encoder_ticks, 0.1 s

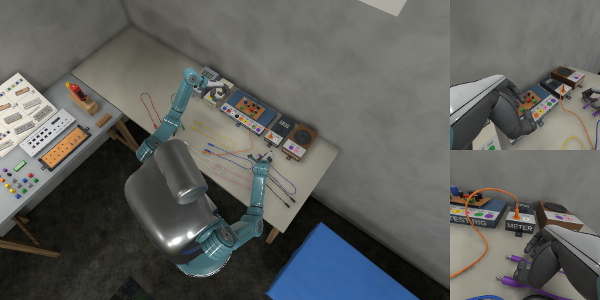R joints 37 4 -45 74 13 -51 61, 556 41 17, 4 50 -87, 100 -8 -1, 9, tips 18 30 107, 18 64 108, 6 43 74. L joints 41 33 13 94 58 -99 13, 523 355 265, -1 -50 -87, -100 2 0, 9, tips 17 -30 106, 18 -64 108, 6 -43 74. Torso joints 375. Base. Camera 3 -403 1527, 25 37 -90, 79 -61 -3
2469,2089,1530,2888,2194,1473,2742,9,18,30,107,18,64,108,6,43,74,2515,2428,2194,3122,2709,916,2198,9,17,-30,106,18,-64,108,6,-43,74,375,0,0,2048

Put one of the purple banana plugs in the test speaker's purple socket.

2466,2073,1526,2861,2172,1494,2748,9,18,30,107,18,64,108,6,43,74,2515,2428,2194,3122,2709,916,2198,9,17,-29,106,18,-64,107,6,-43,74,375,0,0,2048
